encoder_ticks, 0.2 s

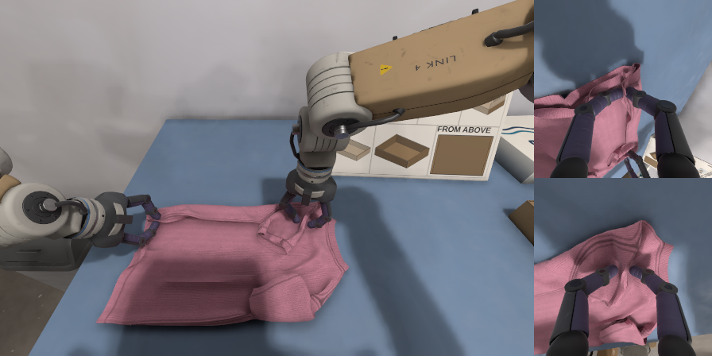R joints 121 -2 -124 89 -55 27 -68, 409 -78 818, 0 0 -100, -35 -94 0, 16, tips 0 -15 145, 0 17 147. L joints 111 55 -113 139 -58 -30 -16, 402 244 824, 53 -21 -82, 84 -1 54, 0, tips 0 10 145, 0 -6 144. Torso joints 373. Base. Head 0 45. Camera 117 2 1244, 70 0 -71, 0 -100 0
3424,2026,641,3065,1418,2356,1274,16,0,-15,145,0,17,147,3311,2669,765,3632,1383,1708,1860,0,0,10,145,0,-6,144,373,0,0,2048,2050,2560

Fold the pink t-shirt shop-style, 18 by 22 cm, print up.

3423,2028,640,3068,1417,2355,1274,27,0,-25,147,0,20,147,3311,2669,766,3632,1383,1708,1860,0,0,-3,139,0,9,137,373,0,0,2048,2050,2560
